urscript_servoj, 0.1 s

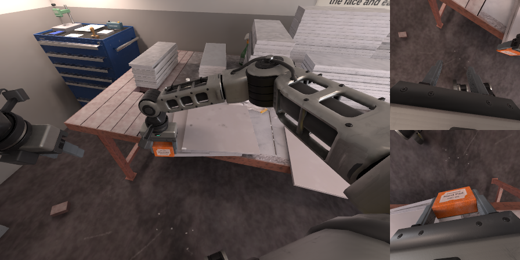R joints 85 10 -107 75 91 -72 -95, 468 -11 864, -2 0 -100, 33 94 -1, 73. L joints 51 57 -44 125 66 -96 39, 426 228 1001, 33 -9 -94, -26 -97 0, 55. Torso joints 443. Base. Head -17 46. Camera 117 -24 1317, 66 -20 -72, -29 -96 0
servoj([1.4776, 0.1706, -1.8630, 1.3137, 1.5799, -1.2571, -1.6519]) # right
rq_move(85) # right
servoj([0.8848, 0.9891, -0.7611, 2.1746, 1.1459, -1.6720, 0.6862]) # left
rq_move(127) # left
set_torso([0.443])
set_base([0.000, 0.000, 0.0000])
set_head([-0.2990, 0.8064])

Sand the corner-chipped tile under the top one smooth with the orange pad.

servoj([1.4559, 0.1405, -1.8758, 1.2479, 1.5795, -1.2329, -1.6832]) # right
rq_move(91) # right
servoj([0.8866, 0.9896, -0.7589, 2.1751, 1.1494, -1.6737, 0.6862]) # left
set_torso([0.442])
set_head([-0.2962, 0.8056])
